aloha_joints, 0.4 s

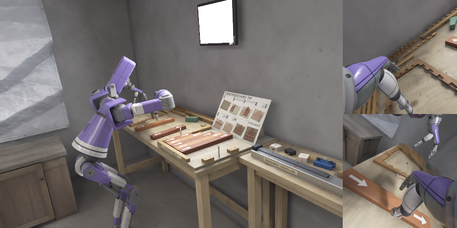R joints 132 36 -96 115 106 -51 -16, 418 28 69, 1 0 -100, -1 100 0, 38, tips 15 10 124, 15 83 126, 6 43 74, -10 41 66. L joints 136 90 -81 126 82 -79 37, 438 343 151, 0 0 -100, -100 0 0, 96, tips 15 12 123, 21 -106 124, 4 -106 125, -13 -107 122. Torso joints 351. Base. Camera -442 -1888 703, 45 85 -28, 87 -49 -10
[2.381, 1.573, -1.409, 2.206, 1.435, -1.387, 0.645, 1.00, 0.015, 0.012, 0.123, 0.021, -0.106, 0.124, 0.004, -0.106, 0.125, -0.013, -0.107, 0.122, 2.296, 0.627, -1.670, 2.003, 1.856, -0.885, -0.283, 0.40, 0.015, 0.010, 0.124, 0.015, 0.083, 0.126, 0.006, 0.043, 0.074, -0.010, 0.041, 0.066, 0.351, 0.000, 0.000, 0.000]

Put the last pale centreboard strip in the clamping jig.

[2.381, 1.573, -1.408, 2.206, 1.435, -1.387, 0.645, 1.00, 0.015, 0.012, 0.123, 0.021, -0.106, 0.124, 0.004, -0.106, 0.125, -0.013, -0.107, 0.122, 2.236, 0.634, -1.699, 2.019, 1.795, -0.843, -0.290, 0.40, 0.015, 0.010, 0.124, 0.015, 0.083, 0.126, 0.006, 0.043, 0.075, -0.010, 0.041, 0.066, 0.351, 0.000, 0.000, 0.000]
